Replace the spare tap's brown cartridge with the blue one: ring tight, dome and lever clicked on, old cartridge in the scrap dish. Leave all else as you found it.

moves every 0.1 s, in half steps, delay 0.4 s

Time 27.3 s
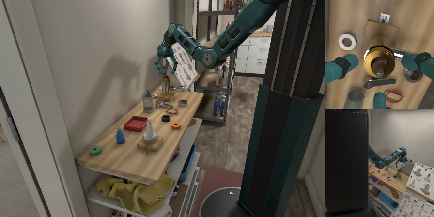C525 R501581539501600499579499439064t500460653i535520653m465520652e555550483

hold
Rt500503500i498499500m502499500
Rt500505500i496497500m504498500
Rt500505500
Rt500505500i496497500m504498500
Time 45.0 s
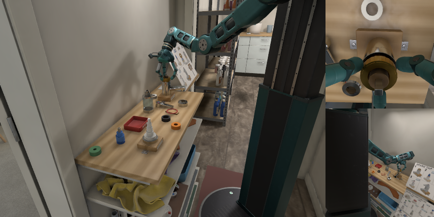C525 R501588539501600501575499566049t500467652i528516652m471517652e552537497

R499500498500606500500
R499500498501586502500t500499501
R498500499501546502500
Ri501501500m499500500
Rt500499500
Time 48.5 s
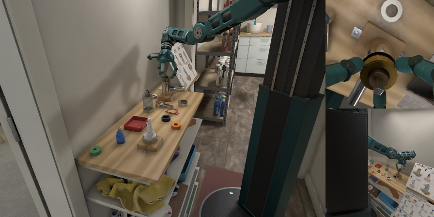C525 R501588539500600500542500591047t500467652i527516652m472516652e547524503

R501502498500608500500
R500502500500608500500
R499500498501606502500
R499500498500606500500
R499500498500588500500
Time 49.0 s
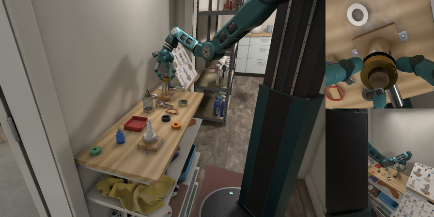C525 R501588539501600500597499522049t500467652i528516652m472516651e556544492

R498500499502546499500
Rm499500500
R500500500500500500500t500499500i501500500
Rm499501501
R502500499500500500500t500499501
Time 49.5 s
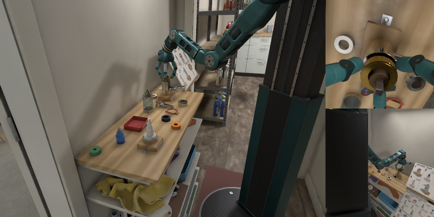C525 R501588539500600500582500442049t500467651i528516652m471516651e557552482

Rt500503501i497498501m502499501
Rm503498501
R500500500500498500500t500504500m504498500
R500500500500496500500m504497500
R500500500500488500500t500503499i495497498m505497498
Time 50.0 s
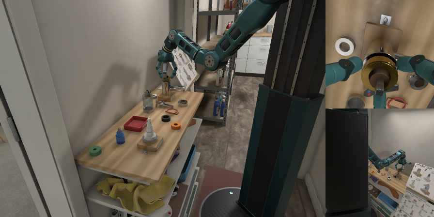C525 R501588539500600500578500438051t500466652i529517652m470517652e557552481

R500500500500470500500t500512496i484491494m515491494
R502498499500442500500t500520492i475486487m524486488
R502498499500410500500t500522491i472484485m527484486
R500496500500388500500
R502496499500378500500
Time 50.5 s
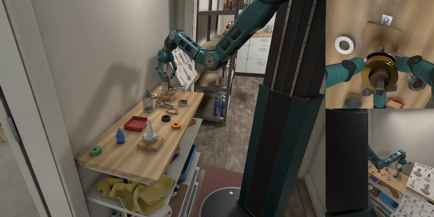C525 R501588539500600500582500443045t500469652i527515653m473516653e557552482

R502494501498378501500
R502494501498378501500
R501494502500384500500
R500494500500396500500
R501494502500408500500
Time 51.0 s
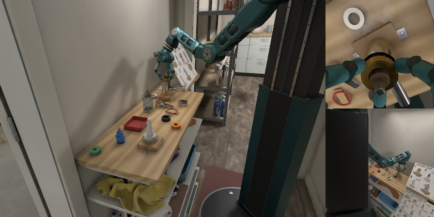C525 R501588539500600501595499530042t500471652i525515652m474515652e556546490

R500494500499434498500
R500494500499470498500
hold
hold
Rt500520492i475485487m525486487
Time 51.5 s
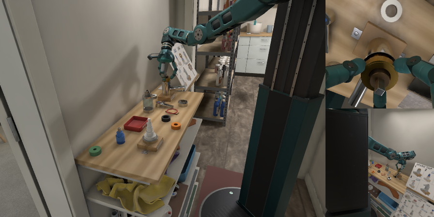C525 R501588539499600501537500593042t500471652i525515652m474515652e547526502

R502496499t500510497i487492495m513493495
R502498499500502500500t500499500i499500500m500500501
Ri501500500m499500500
R502500499500508500500t500499500i501501500m499501500
R500502500500536500500t500499499i501501499m499501499
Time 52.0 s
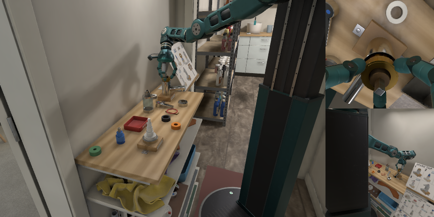C525 R501588539500600500524500597042t500471652i525515652m474515652e545520504

R500502500500568500500t500498499i502501499m498501499
R502502499500588500500
R502500499500598500500t500498500
R501500498500606500500t500500501
R501500498501608502500
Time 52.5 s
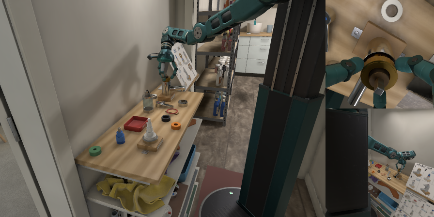C525 R501588539500600500542500591048t500468652i528516652m472516653e547524503

R501502498501608502500t500500501
R499500498500606500500
R499500498500606500500t500499500i501500501
R499500498500606500500
R499500498500584500500
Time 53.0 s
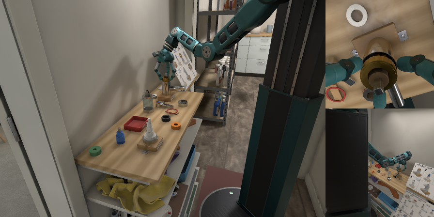C525 R501588539500600500595500530051t500466652i529517652m471517652e556544492

R498500499502542499500
hold
R500500500500500500500m499500501
hold
hold
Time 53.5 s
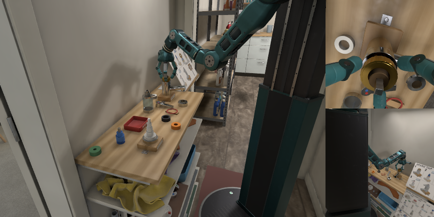C525 R501588539500600500579500439052t500465653i530517653m471517652e557552482

Rt500505500i495497500m505497500
R500500500500498500500
Rt500505500i495497500m505497500
R500500500500494500500t500501499i498499499m502499499
R500500500500478500500t500509497i488493495m512493495
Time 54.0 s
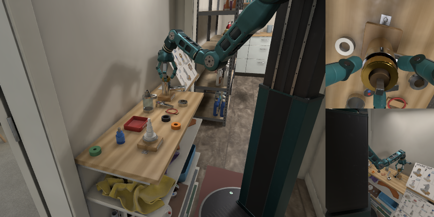C525 R501588539500600500578500438053t500465653i530517653m470518653e557552481

R502498499500456500500t500517493i478488489m522487489
R502498499500422500500t500522491i472484485m528484485
R502496499500394500500
R502494499500380500500
R502494501500376500500m526485486
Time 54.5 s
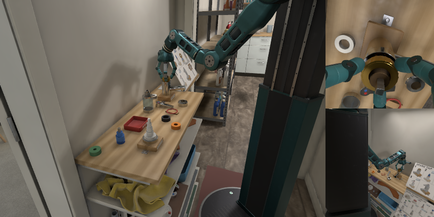C525 R501588539500600500585500448044t500470652i526515652m474515652e557552482

R502494501498376501500
R501492502498380501500
R501492502500392500500
R501492502500404500500
R501492502500422500500
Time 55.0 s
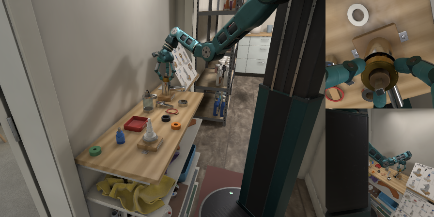C525 R501588539500600501590499543042t500471652i525515652m474515652e556544492

R500492500500456500500
hold
hold
R500496500t500519493i476486488m524486488
Rt500509497i489493496m511493496
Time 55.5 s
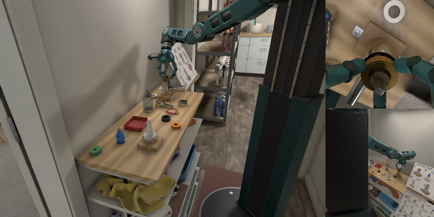C525 R501588539500600500527500596042t500471652i525515652m474515652e546524503

R501498502500502500500t500499500i500500501m500500501
R501500502500508500500t500499500i501500500m499500500
R501500502500536500500t500499500i501501500m499501500
R502502499500568500500t500499499i502501499m499501499
R502502499500588500500t500499499m499501499
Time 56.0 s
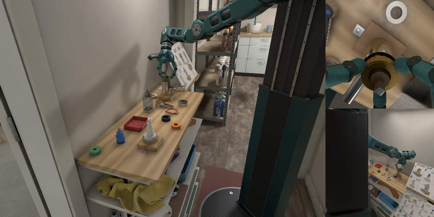C525 R501588539500600500525500597043t500470652i526515652m474515652e545521504

R502502499500600500500t500499499
R501500498498606501500t500499500
R503500495498606501500
R501500498500606500500i501501500m499500500
R499502498500608500500
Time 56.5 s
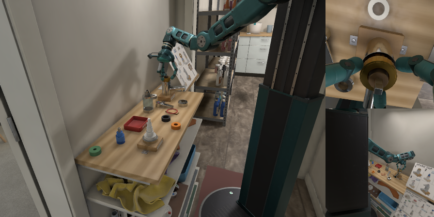C525 R501588539500600501570499572049t500467652i528516652m471517652e551533499

R499502498500608500500
R499500498500606500500
R499500498502582499500
R499500498502542499500t500499501
hold
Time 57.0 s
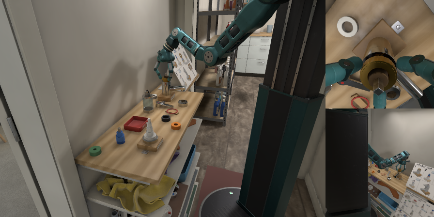C525 R501588539500600500598500481051t500466652i529517652m471517652e557549487

R500500500i501500500
hold
Rt500505500i496498501m503498501
R500500500500498500500
Rt500505500i496498500m504498500
